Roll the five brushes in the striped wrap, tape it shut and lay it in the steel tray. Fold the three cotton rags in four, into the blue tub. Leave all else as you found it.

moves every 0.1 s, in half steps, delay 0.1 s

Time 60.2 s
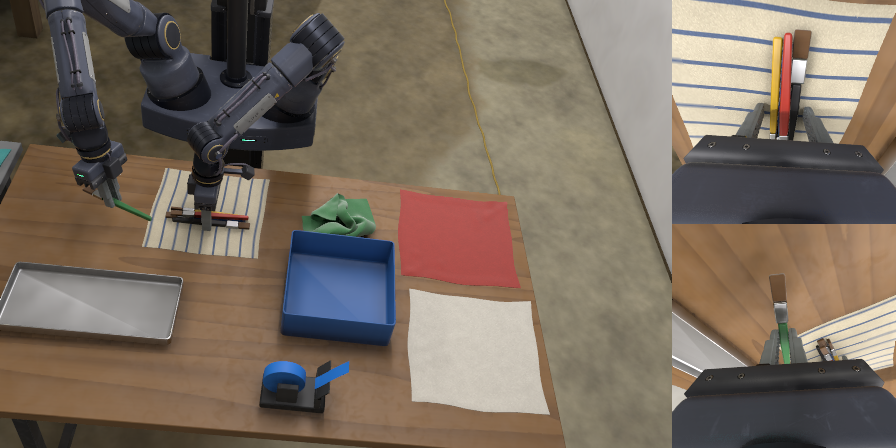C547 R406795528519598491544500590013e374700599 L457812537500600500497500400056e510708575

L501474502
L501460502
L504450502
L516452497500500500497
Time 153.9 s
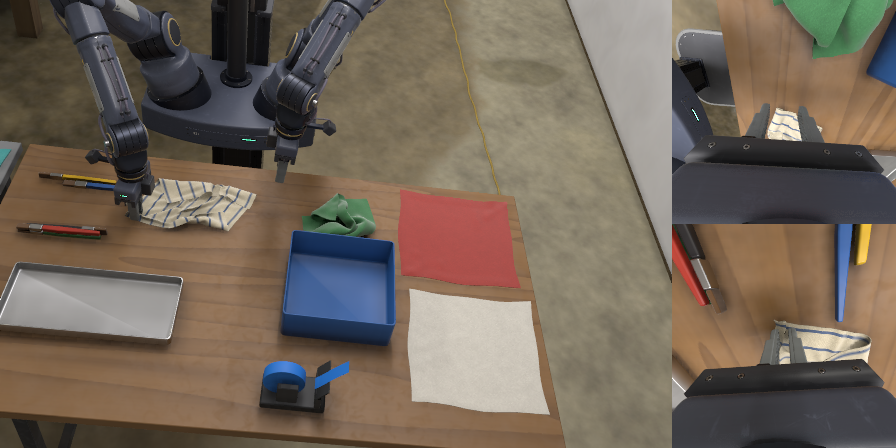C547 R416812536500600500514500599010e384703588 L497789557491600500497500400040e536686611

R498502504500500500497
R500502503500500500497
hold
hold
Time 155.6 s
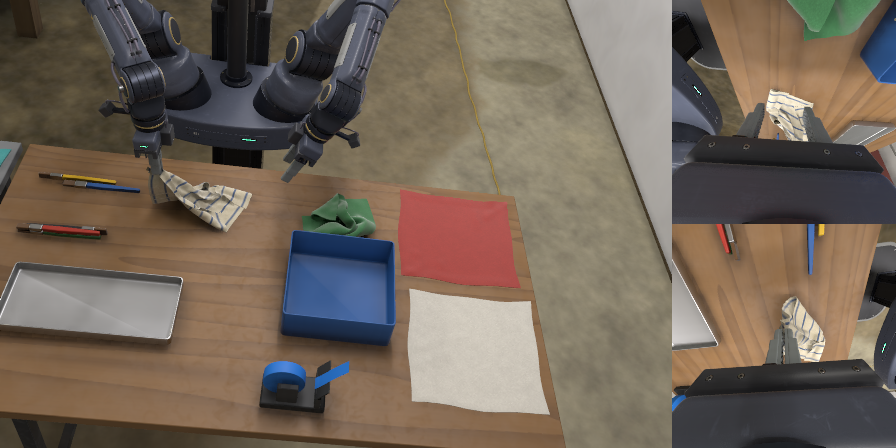C547 R433772539509600499505500600002e386692602 L499779551450587502497500400060e545688615

R536424506499496490500 L497478490501500526500
R534428506499496490500 L497478490501500526500
R528428505501498492500 L495480491501500523500
R522428505500500494500 L495484491500500518504
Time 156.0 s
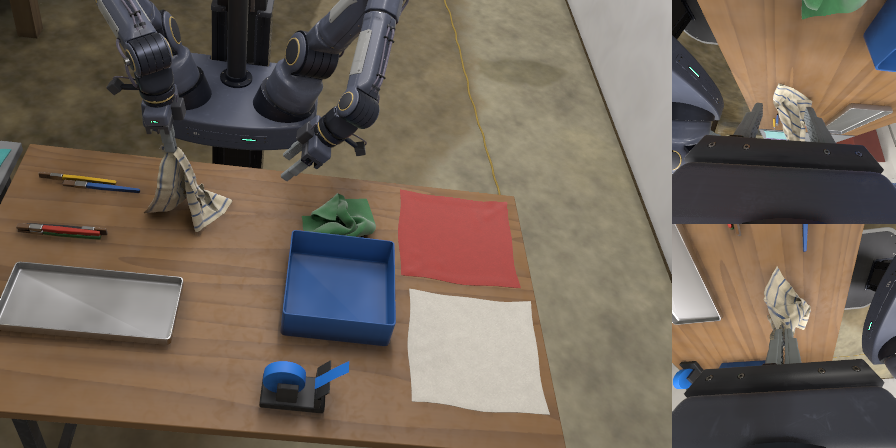C547 R439758540515599500503500600002e387690605 L499776549437578502497500400060e548690614

R520424504499500493500 L494484490500500516500
R520424504499500493500 L494484490500500516500
R517428504500500494500 L492484491500500516500
R520430504500500494500 L492486491500500516504
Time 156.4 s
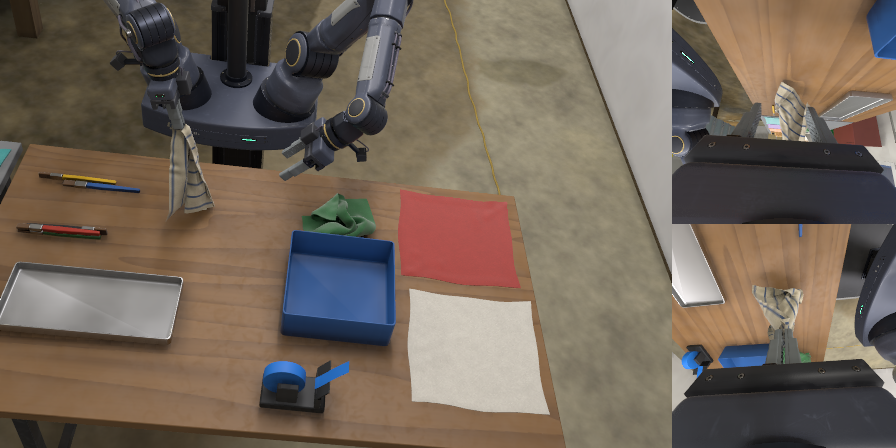C547 R443742540519598499504500600002e389688606 L497772546428570502497500400064e550692612

R517438504499498493500 L494486492500500516500
R511448504499500493500 L495488494500500516500
R508462503499500493500 L495490497500500516500
R505476503500500494500 L496492498500500516500
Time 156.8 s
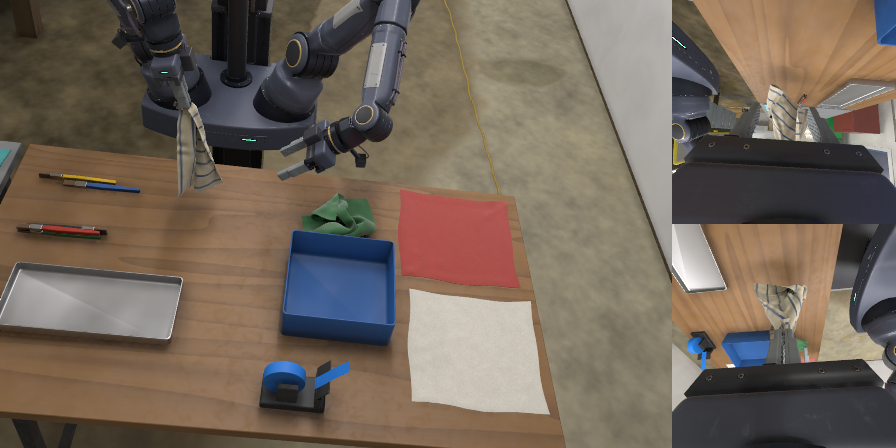C547 R446730541525597499503500600002e391688606 L496770544420560503497500400068e552694610

R501488502
L498498501500500503503
hold
hold
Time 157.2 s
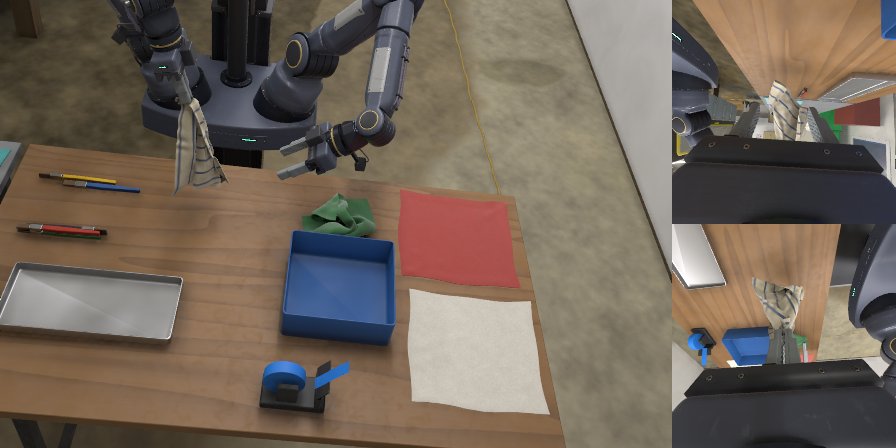C547 R447729540525597499503500600002e391688606 L496770544418557502497500400068e553695609

hold
hold
hold
hold
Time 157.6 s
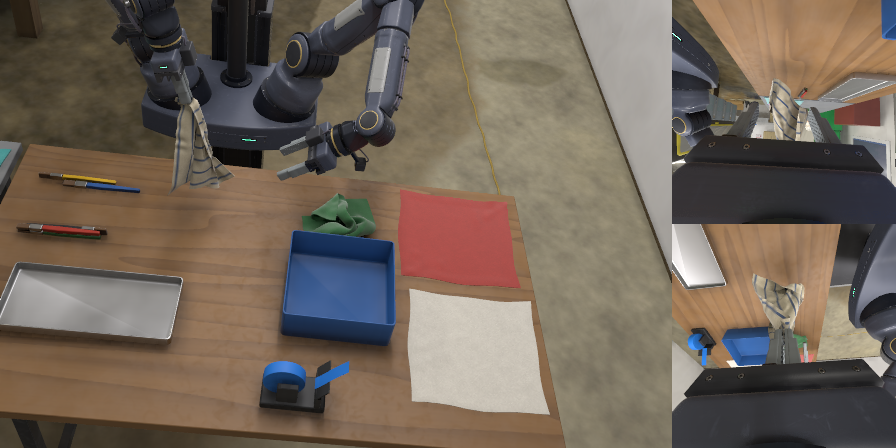C547 R447729540525597499503500600002e391688606 L496770544418557503497500400071e553695609

hold
hold
hold
R497498503
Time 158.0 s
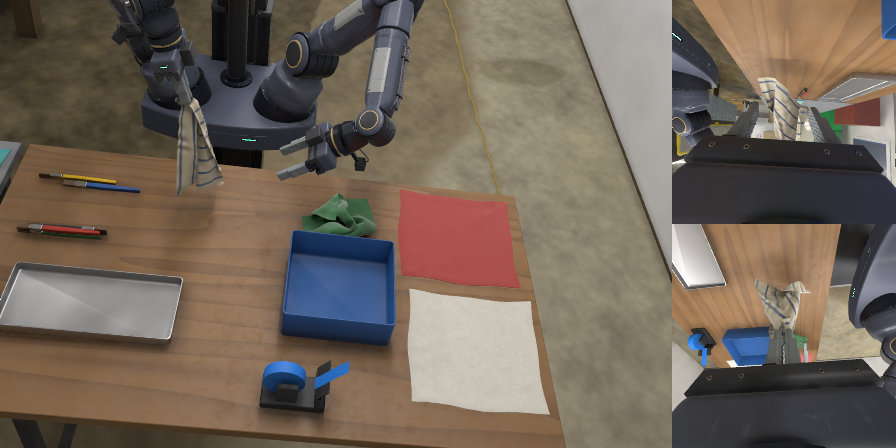C547 R447729540525597499503500600002e391688606 L496770544418557503497500400071e553695609

hold
hold
hold
hold
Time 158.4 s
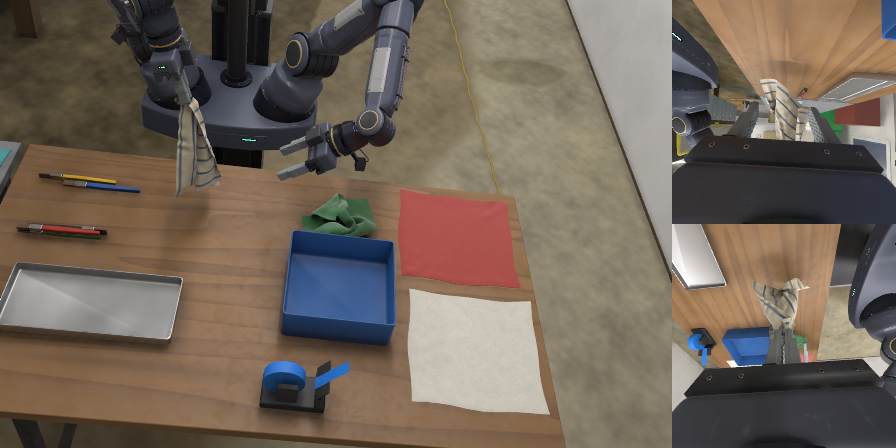C547 R446729540525597499503500600002e391688606 L496770544418557503497500400071e553695609

hold
hold
hold
L497498503498498501494
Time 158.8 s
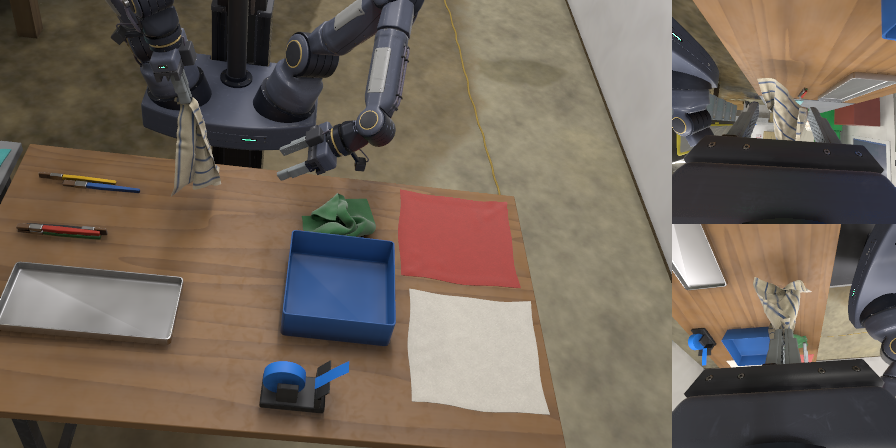C547 R446729540525597499503500600002e391688606 L496770544418557503497500400071e553695609

L492498499499492508500
L483498496499486514493
L471498493497482518500
L460496490497480518500
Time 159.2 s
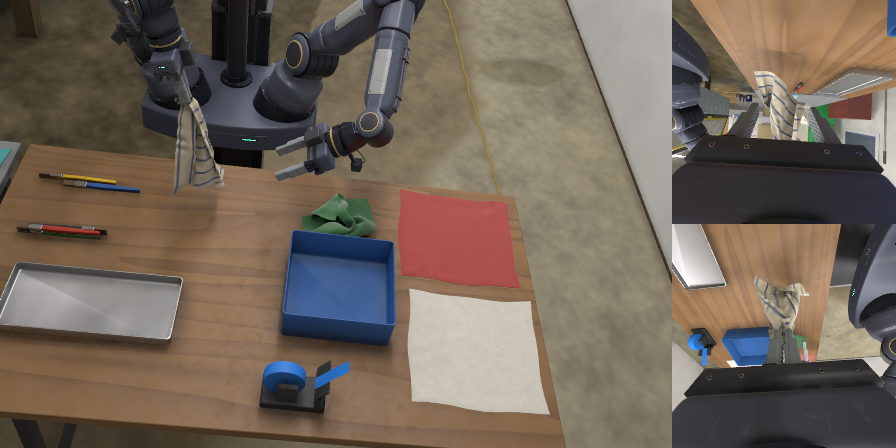C547 R446729540525597499503500600002e391688606 L493770543413550494506499400064e554695610

L448496489497482518493
L446496489497482518500
L444496487497482518493
L444498487496482520500
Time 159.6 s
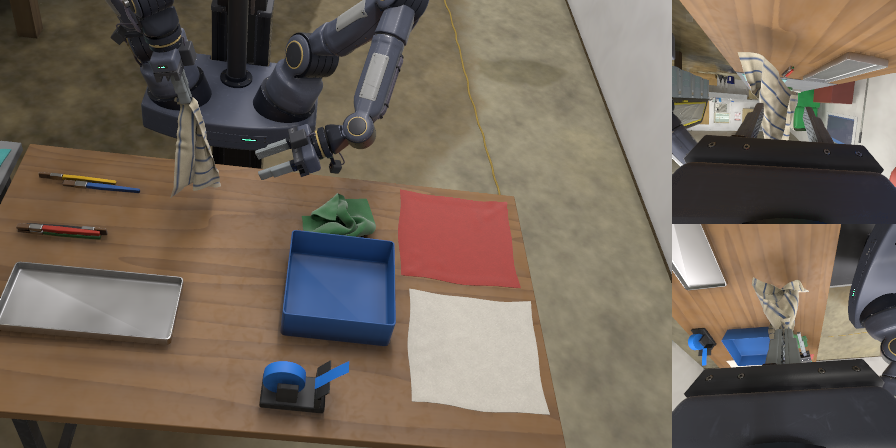C547 R446729540525597499503500600002e391688606 L481769540409537481520499402050e556698608

L449498486496482520495e507520478
R500500503 L451500486497482515494e509522477
L454502489498488510500e506522474
L457506489
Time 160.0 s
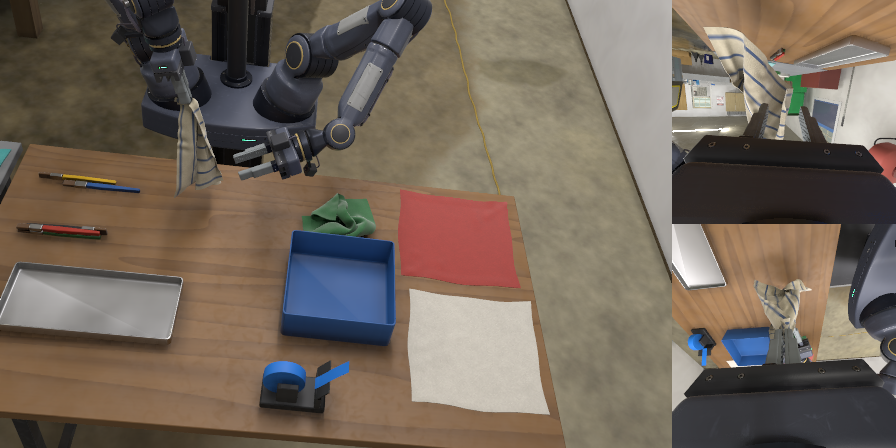C547 R446729541525597499503500600002e391688606 L470769537408526470531500405044e558702603

L458510488
L461510488
L469508492
L480506496500500500497
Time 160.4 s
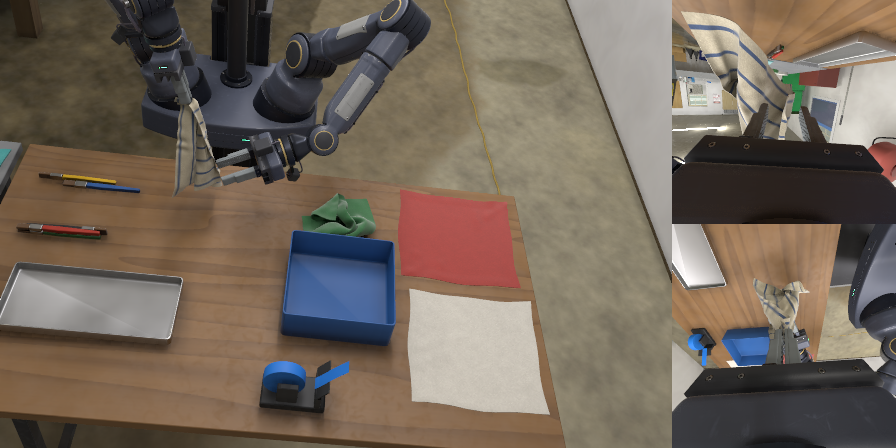C547 R446729540525597499503500600002e391688606 L462772534408526470531500405044e557706596

L489502499500500500497
hold
L500498503500500500497
hold
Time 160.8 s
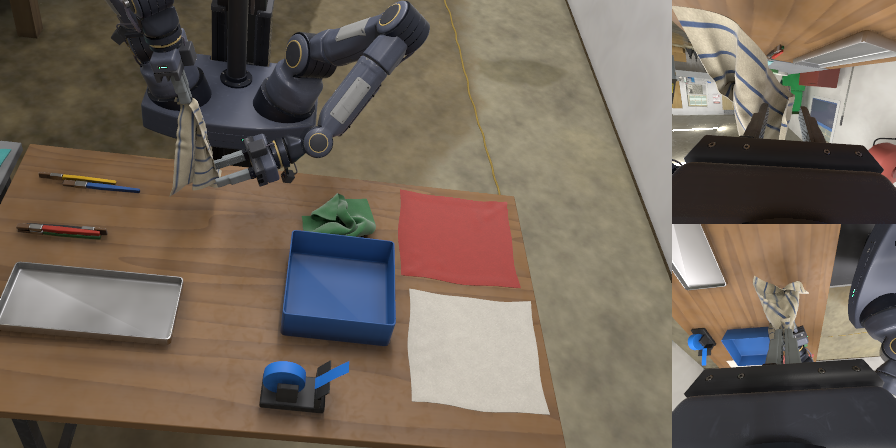C547 R446729541525597499503500600002e391688606 L461772534408526470531500405041e557707595

hold
hold
hold
hold
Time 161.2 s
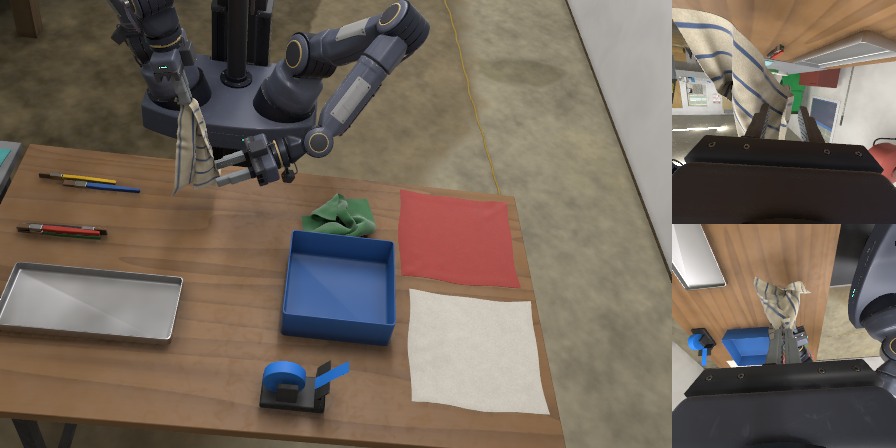C547 R446729541525597499503500600002e391688606 L461772534408526470531500405041e557707595

hold
L494502500
L489504499
L485504497
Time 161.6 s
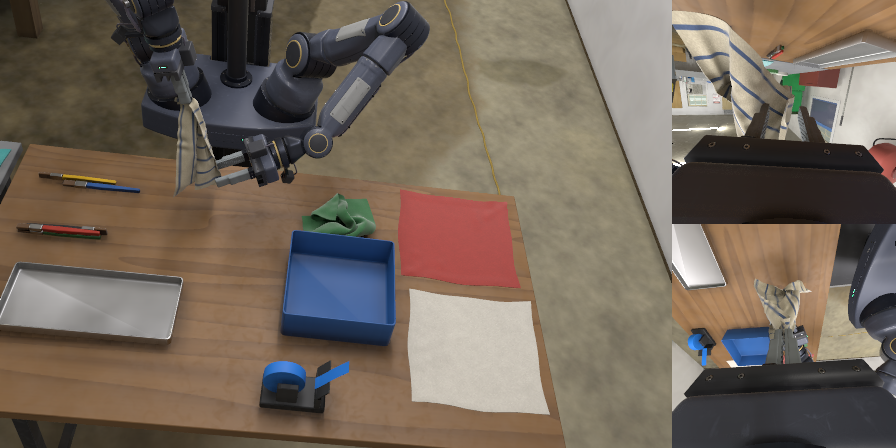C547 R446729541525597499503500600002e391688606 L460773533408526470531500405041e556708594

L487504498
hold
hold
L498498501
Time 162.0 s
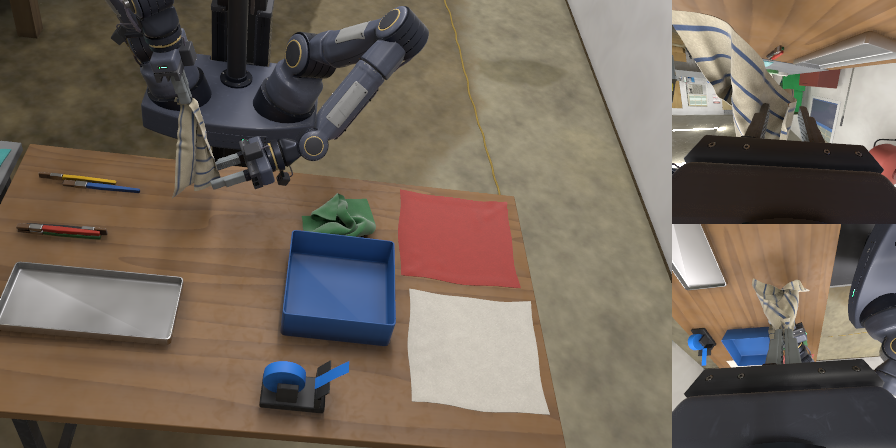C547 R446729541525597499503500600002e391688606 L458774533408526470531500405041e556709592

L498498501500500500493
hold
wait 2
L500498503500500500493
L500498503500500500493
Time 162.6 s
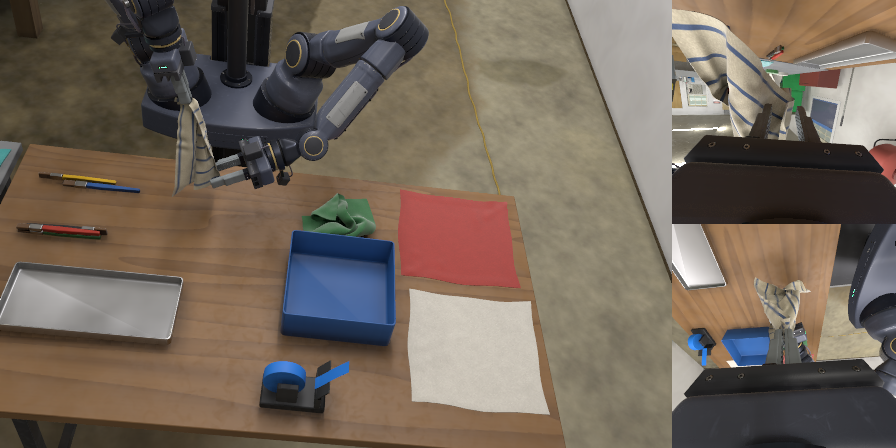C547 R446729541525597499503500600002e391688606 L458774533408526470531500405030e556709592

L498498501500500500493
L498500501500500500493
L500500503500500500493
L500498503500500500493
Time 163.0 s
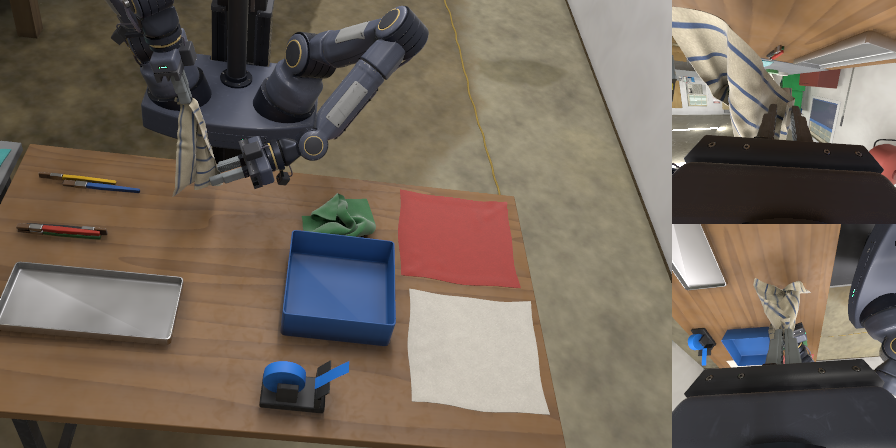C547 R446729541525597499503500600002e391688606 L458774533408526470531500405016e556709592

L498498501499500498493
L498498501499500498495
L501498502500500500497
L500498503500500500497
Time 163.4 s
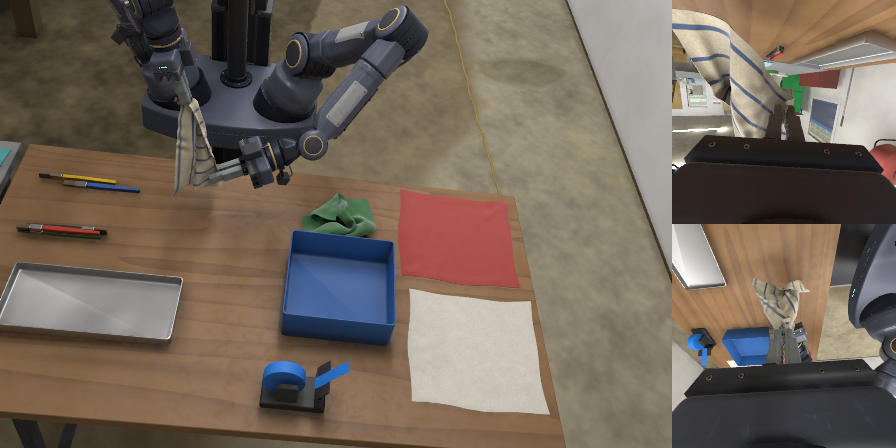C547 R446729541525597499503500600002e391688606 L458773533408526470531500405002e556709592

hold
hold
L498500501500500500497
hold
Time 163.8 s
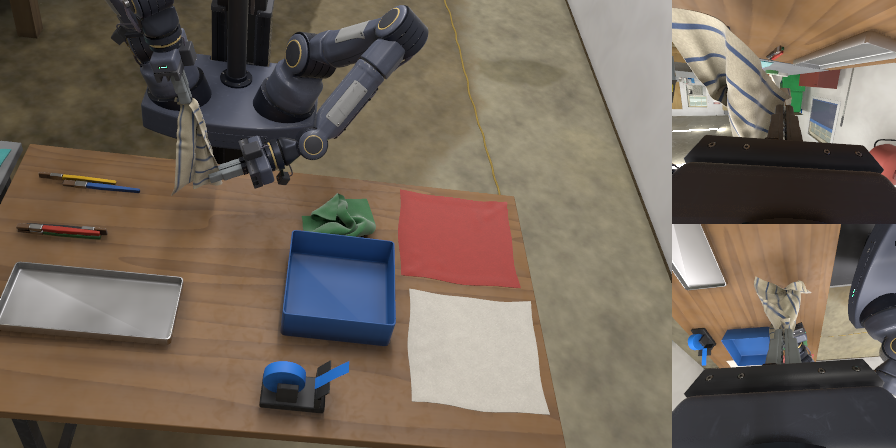C547 R446729541525597499503500600002e391688606 L458773533408526470531500405002e556709592

hold
L501498502
hold
hold
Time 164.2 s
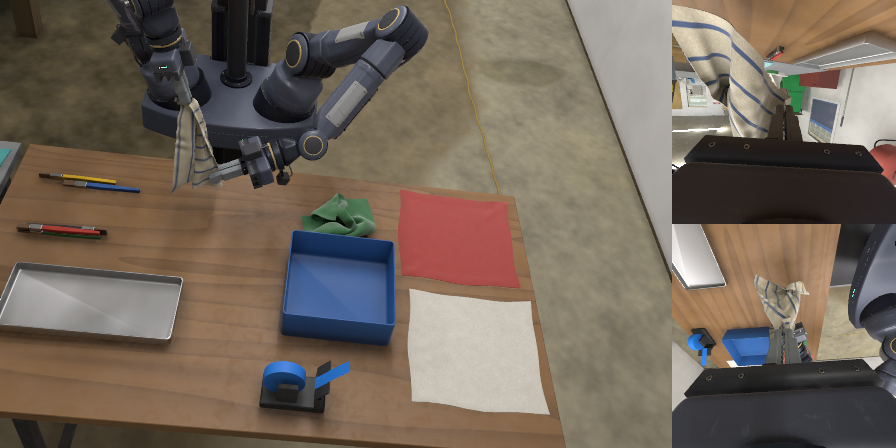C547 R446729541525597499503500600002e391688606 L458774533408526470531500405002e556709592

R497500503 L504496505502504490500
R493502504 L508490506504508483500
R487504503 L513482510505508478500
R483506504 L519474510506510476500
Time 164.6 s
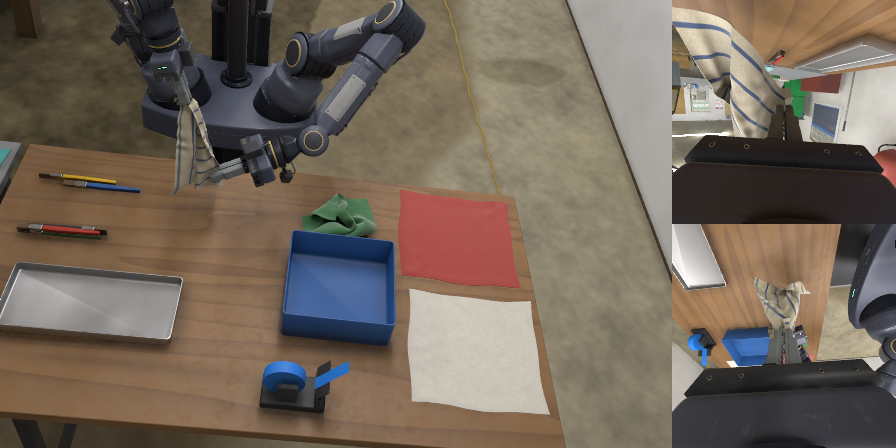C547 R445730541525597499503500600002e390688607 L460772533410534474528500404002e551701597

R480508504 L525466510506510476500
R480510504 L529464512506510476500
R480512504 L529464512505510478500
R480510504 L526464512505510478500
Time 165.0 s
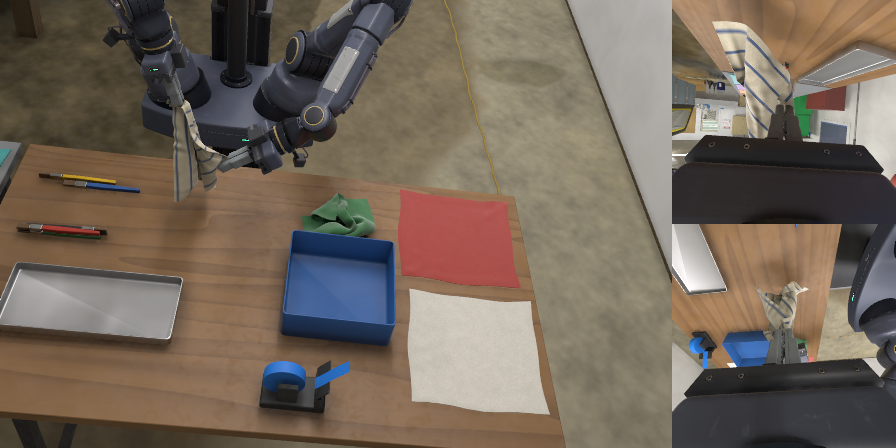C547 R441732541525597499503500600002e388688609 L465765535416551482521499402002e544692606

R481512506 L526462512505510475500
R481514506 L527458514504510473500
R480516507500500503500 L530456514502510472500
R480518507 L531454515502510472500
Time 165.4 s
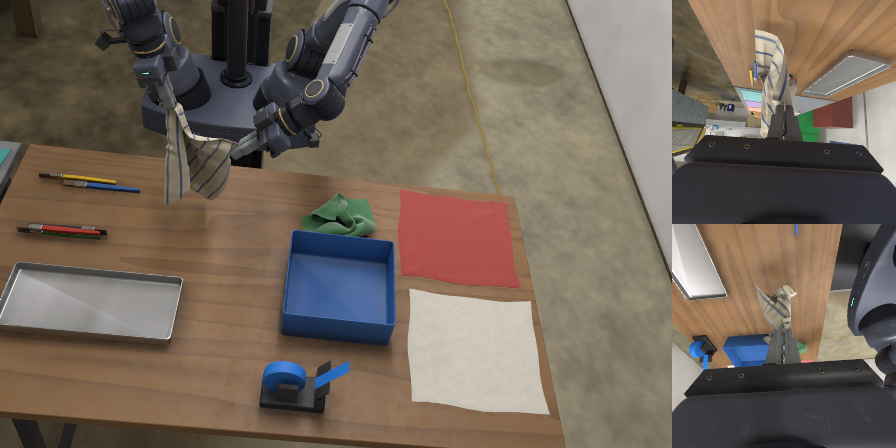C547 R437735542525597499504500600002e385687611 L472757538426566489514499401002e540687613

R480520507500500503500 L531452515501512473500
R480518507500500503500 L530452514501512473500
R482518507500500503500 L527456514504512473500
R485514507500498503500 L523462512504512473500
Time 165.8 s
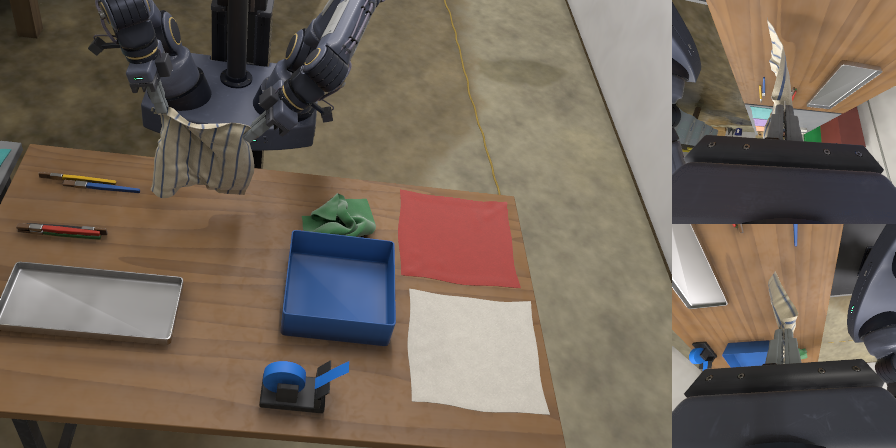C547 R433739543523597499504500600002e384687613 L479747541441580495505498400002e538685616

R490510506500498503500 L519474510502512472500
R493506504500500503500 L515484508501510473500
R494504502 L510492505501506483500
R497500503
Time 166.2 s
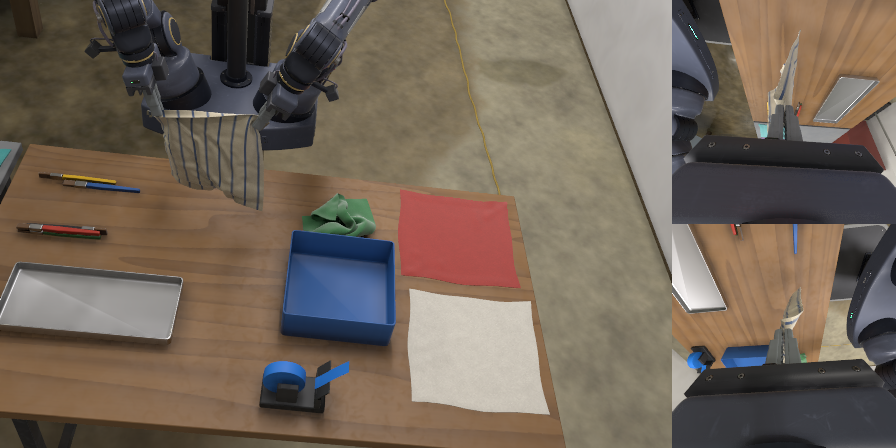C547 R431742543521598499503500600002e383687614 L482742542457590501498500400002e536685615

hold
hold
hold
hold
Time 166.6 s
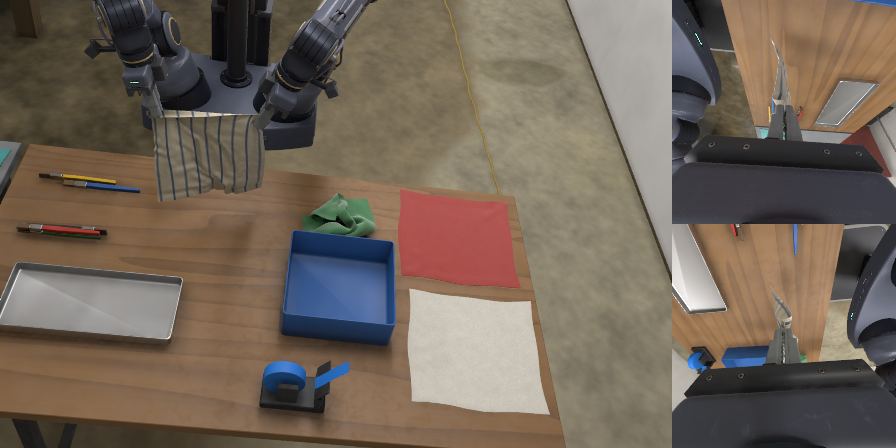C547 R431742544521598499503500600002e383687614 L483742542458591501497500400002e535685615

R498504523500500503500 L501504523499500498500
R499512545 L502510546
R501518572 L503518571499500496500
R500524587501500502500 L504526585
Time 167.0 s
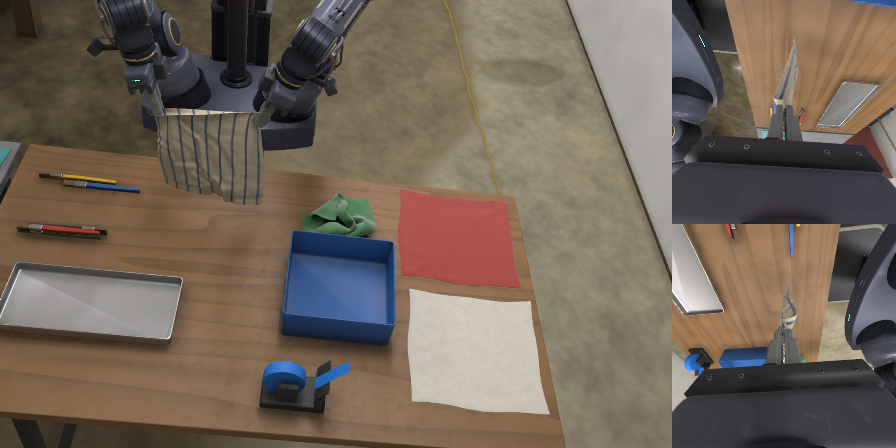C547 R431744550520598499503500600002e382685622 L483744548459591501497500400002e537683622

R500528584 L505528583499502496500
R500532571500500503500 L504530570500502494500
R500530550 L503530550502500496500
R500530534501500504500 L501530536500500497500
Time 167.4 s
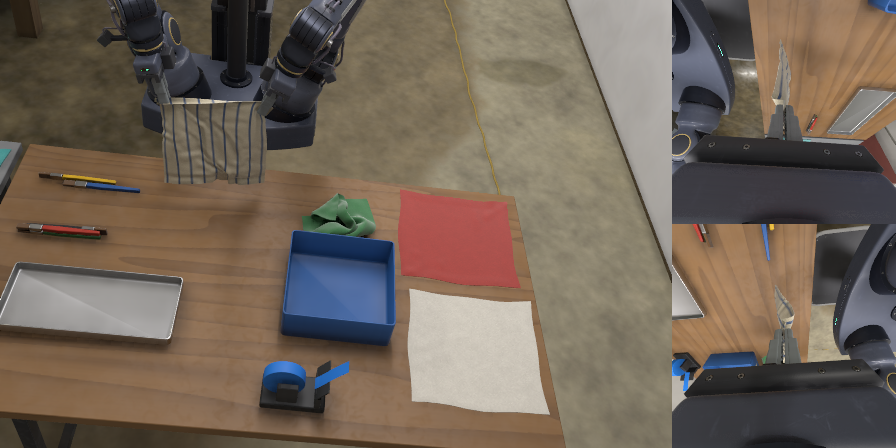C547 R431750566519598499503501600002e381682635 L483750564463593501497500400002e539682634

R500530521 L501530523499500496500
R499532514 L500532513500500494500
R497538500504500502500 L500538500505500496500
R498546486508500503500 L500544487507502496500
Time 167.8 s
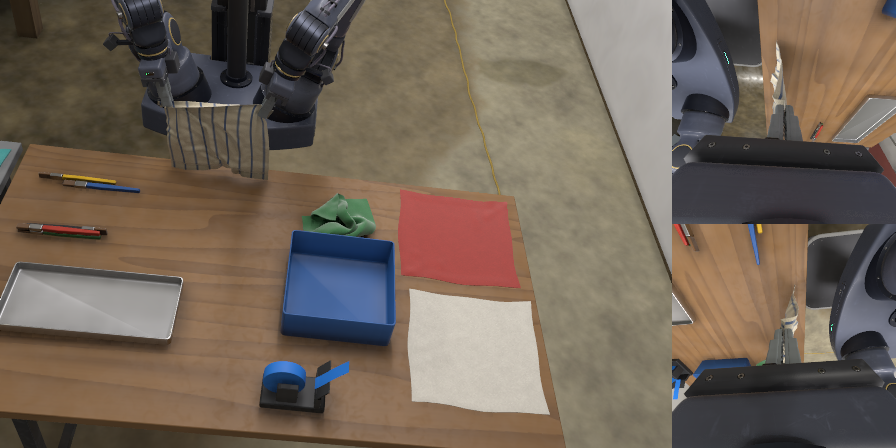C547 R431757570518598500503500600002e381683634 L484757568466594501497500400002e539682633

R498554470510498502500 L500554469509502495500
R496556456508498503500 L499556456509502495500
R497560444508500503500e497528410 L499560446507502496500
R498560442507500502500e500534408 L499560440507502496500
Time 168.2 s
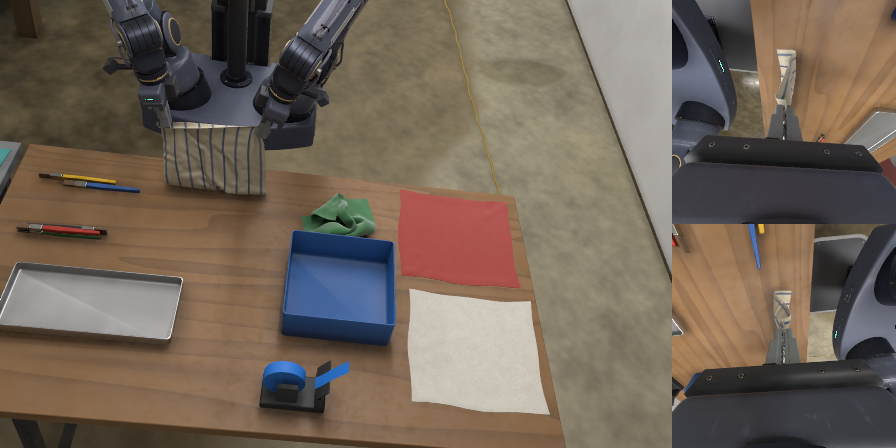C547 R431769561515599507502492600002e381687617 L483769560469595509496508400002e536685616

R498558442507500502500 L499558440508502494500
R498556442508500503500 L499556443508500494500
R497552444510498502500 L500552445507500496500
R497552444510498502500 L499550443510502497500
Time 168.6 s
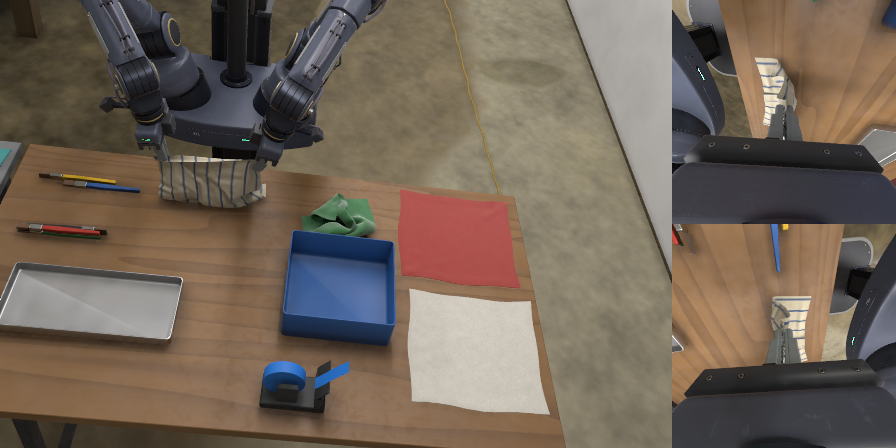C547 R431782548514598514502485599002e383695598 L483782547473595515495514401002e532692597

R497550444510500502500 L497548444512502495500
R498548442510500502500 L499550443510502494500
R498546442511498501500 L498548442509502495500
R500544445511498501500 L499542443509502495500
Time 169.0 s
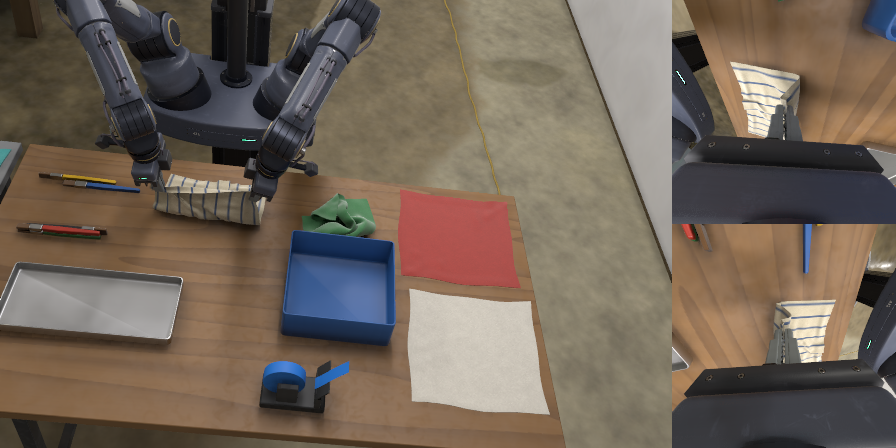C547 R430793535513597523502477597002e387707583 L483793534477594524494523403002e526703581

R499540446510500502500 L499540446510502497500
R497536447510500502500 L498536449510502497500
R498532449508500503500 L498532449507500496500
R500530450507500502500 L498530449506500495500
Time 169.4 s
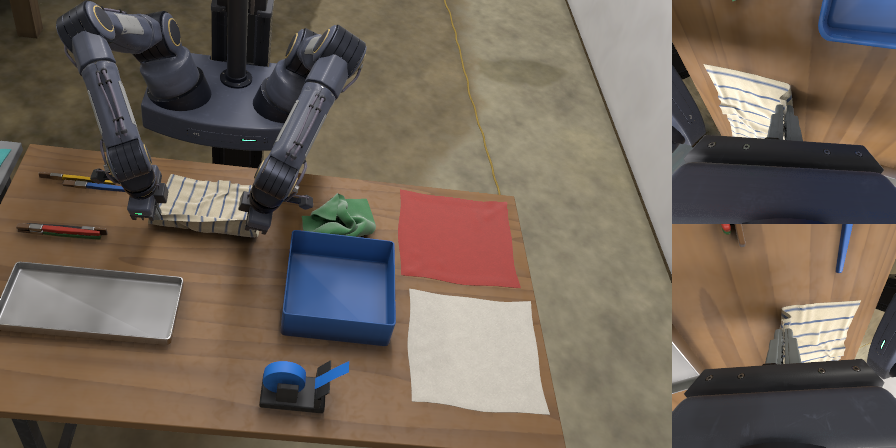C547 R430803521511594532502468595002e394721571 L482803520480593532494531405002e520718569

R498526452504498502500 L498526452505502496500
R497526453504498502500 L497524453506502498500
R500520463507500502500 L497520463506500498500
R500512479 L499514477505500496500
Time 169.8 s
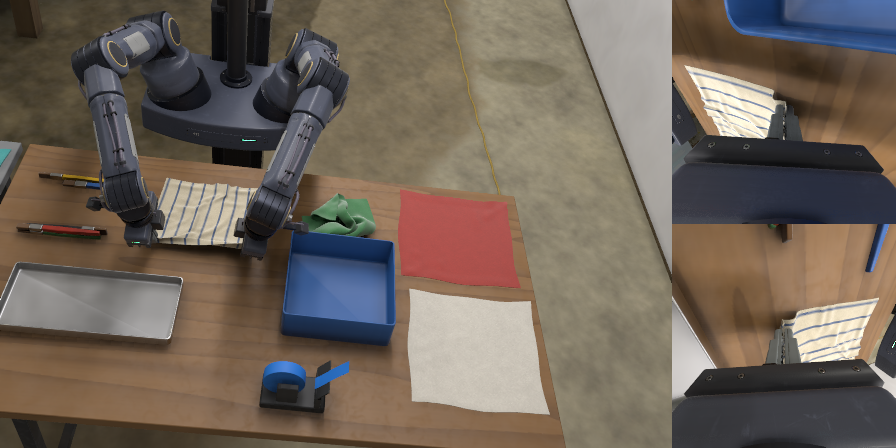C547 R429808512510593535501465593002e401735564 L482808511483592536494536407002e513733561

R501504492503500500500 L501504492
R499500498
L501498502
hold
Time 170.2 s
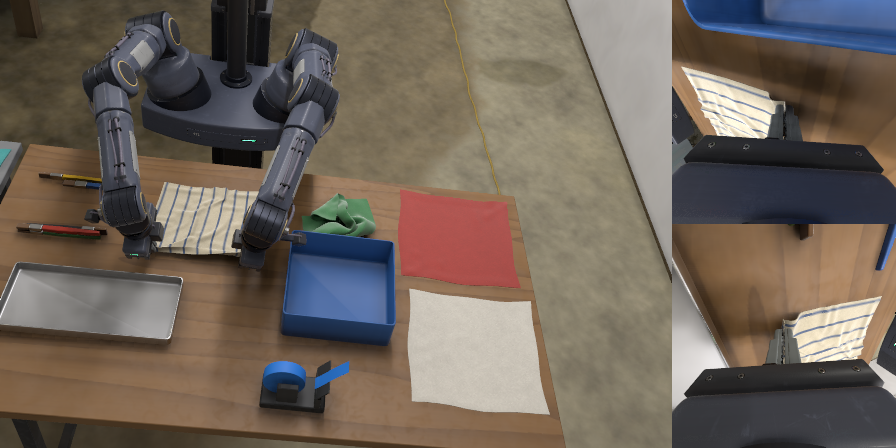C547 R429809510510592537501462593002e404739562 L482809508484591537494537407002e511736560

hold
R500502503500500500516 L500502503500500500516
R500504503498500501517 L500504503500500500517
R499504496490500503500 L500504494490500498500
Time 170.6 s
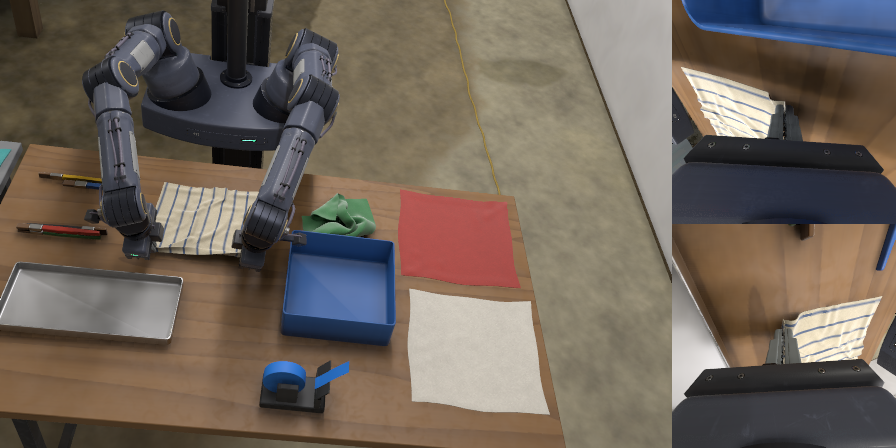C547 R429810510510592537501463593002e404739562 L482810508484591537494537407002e511736560

R500502487481500503518 L500502487480500496518
R499498480477500504500 L500498482476500494500
R499500477477500504500 L499500477476500494500
R501500476480500504500 L499500474480500496500
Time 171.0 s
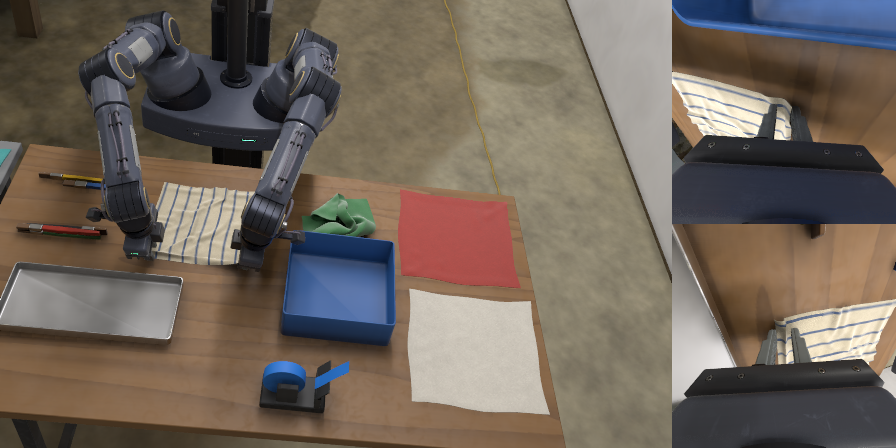C547 R429810506507597524502475597020e401733565 L482810505487596525495524403020e511730562

R499498474481500503500 L498498473483500496500
R499496474484500503500 L499496474483500496500
R499496477484500503500 L499496477483498496503
R499496480484500503500 L499496480483498496500
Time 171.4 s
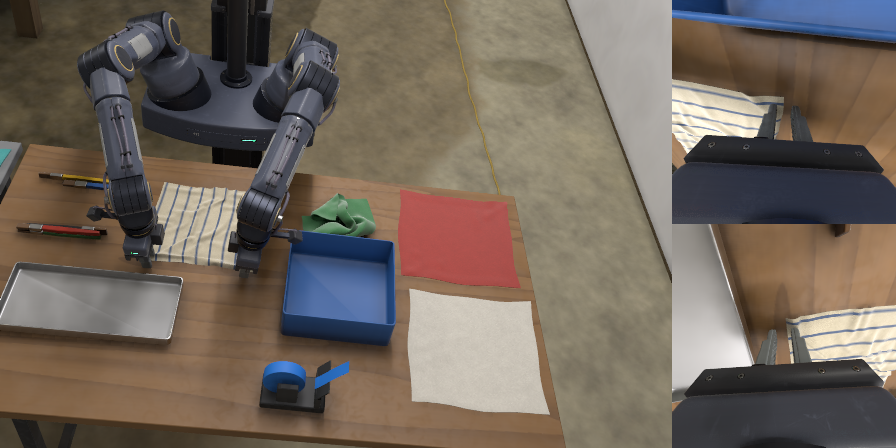C547 R429810500505599512503488599020e402730565 L481810499491599512496512401020e510728563

R500492487486500502506 L500492487485500495506
R499476496488500502500 L502476496489500496500
R494458502493500501510 L501458502492500497508
R490450506494500500500 L501446507495500494500
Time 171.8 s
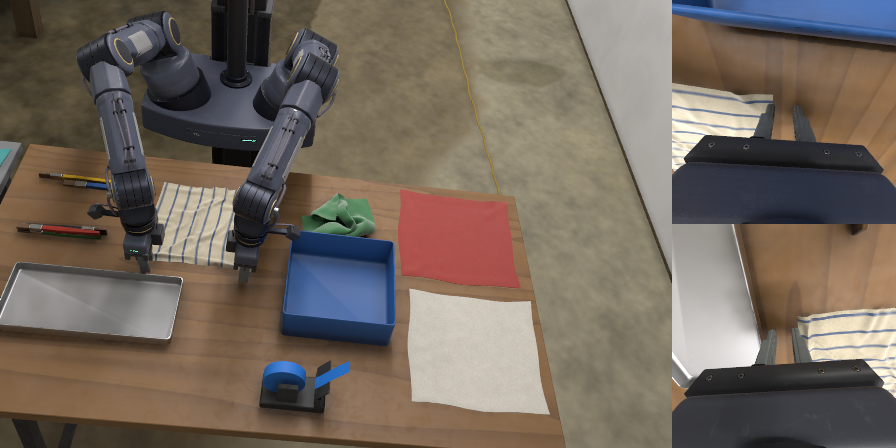C547 R429807498503600502503498600031e400725568 L482807496494600503497502400030e510722566

R486452512496500501503 L501442510496500495500
R478466514 L503452516497500497500
R465482517498500501503 L507462523
R444492524 L512472532
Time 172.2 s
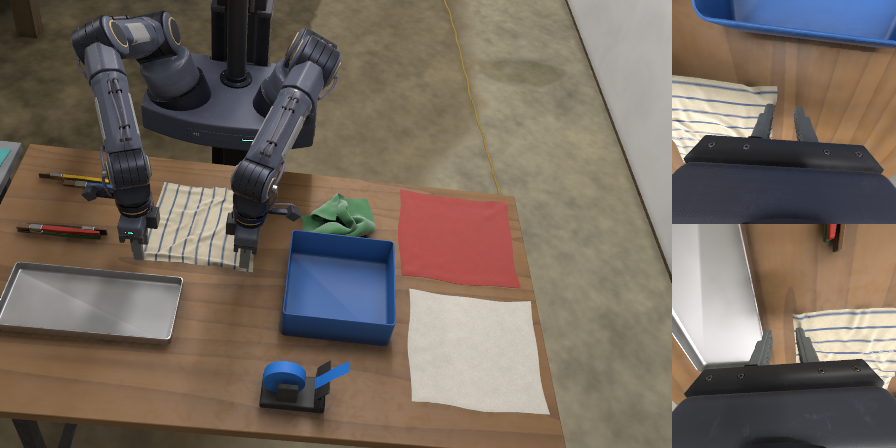C547 R425799500503600500503500600037e396719572 L482796499497600500497500400030e510714570

R431492530501500502503 L515474540500500497503
R418492533 L519474547
R414494534501500502503 L521478553
R411494534500500503500 L524482556
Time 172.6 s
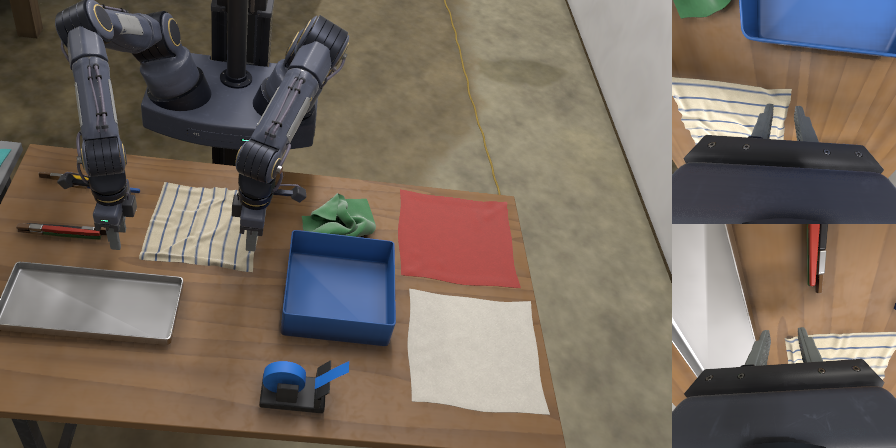C547 R409797506502600500503500600043e386713579 L485791507498600500497500400030e515705578

R415494533500500503503 L524484559500500497504
R425496532 L522488557
R438498529 L521492556
R445504525 L523496564502500499500
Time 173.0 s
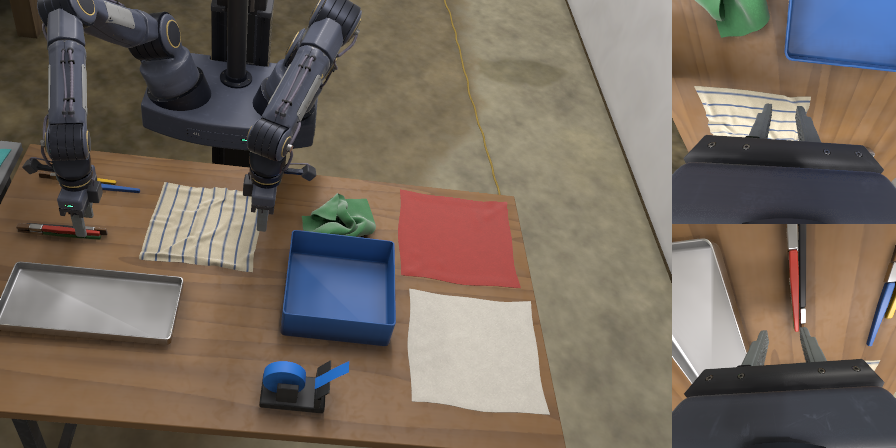C547 R391797513501600500503500600045e378709586 L490788519499600499497499400034e520697587

R454508523500500503503 L523498570
R460514524 L521498574
R466518521 L521500574
R473516518 L518498561
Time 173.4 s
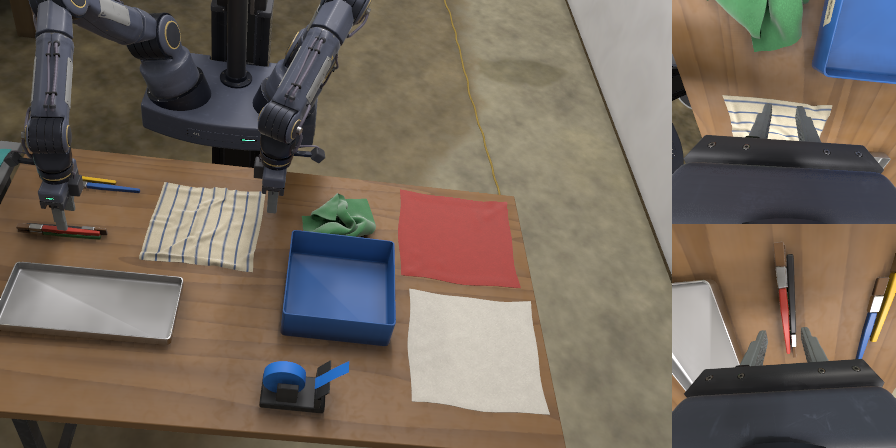C547 R381800518500600500503500600048e373708589 L495788534500600500497500400034e525690598

R483510511 L511498541
R491506508 L505500522
hold
hold
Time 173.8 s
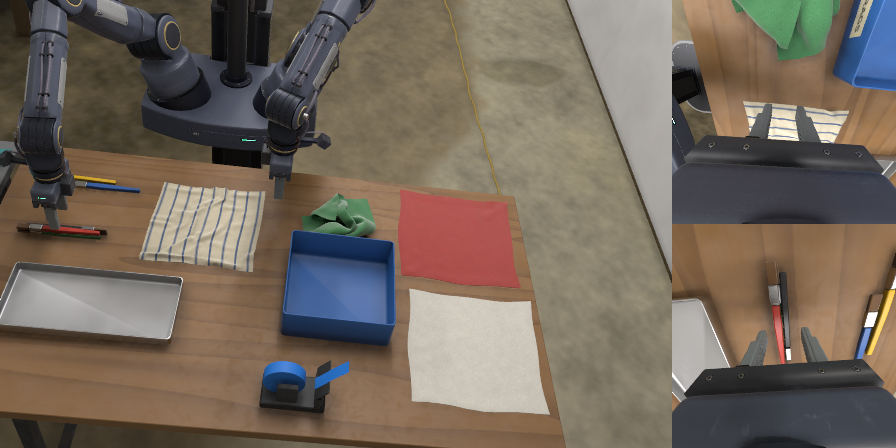C547 R378802520500600500503500600048e372708590 L497788542500600500497500400034e527688602

L501498502
hold
hold
R503498500
hold
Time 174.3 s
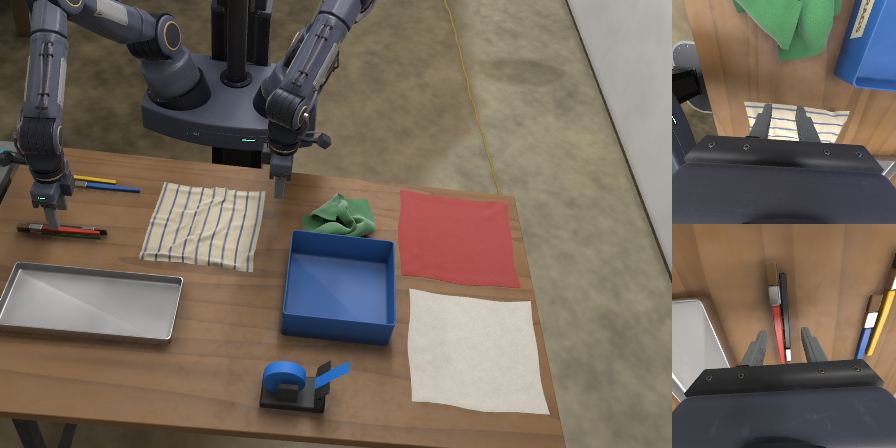C547 R378802519500600500503500600048e372708590 L497788542500600500497500400034e527688602

R503498500
hold
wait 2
R500508500
R500520500500500500497
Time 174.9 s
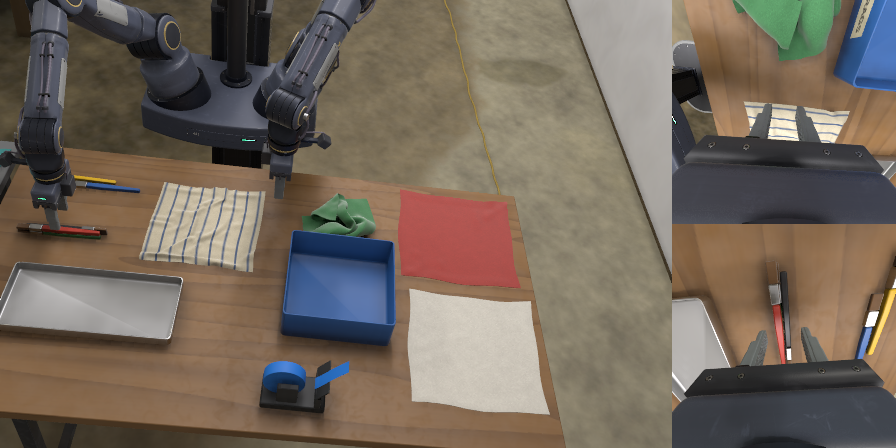C547 R378802519500600500503500600048e372709589 L497788542500600500497500400034e527688602

R500532500
R502538499
R502536499
R500526497500500500497
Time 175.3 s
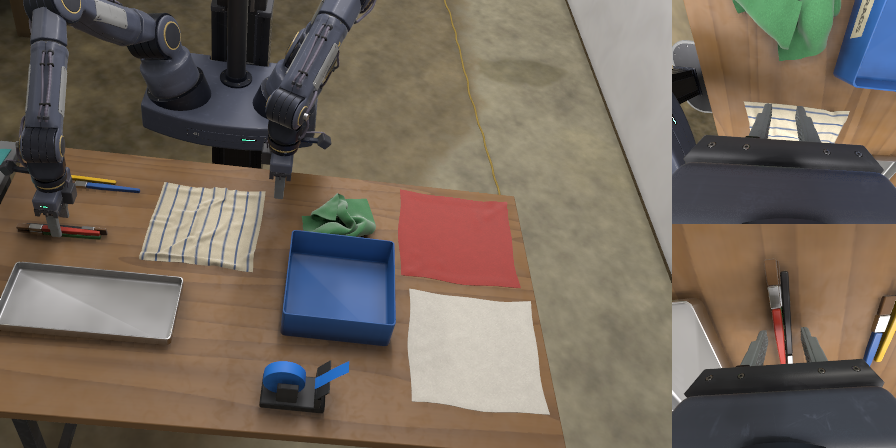C547 R378809518500600500503500600045e372712586 L497788542500600500497500400034e527688602

R500512500
hold
hold
R501498502500500500497
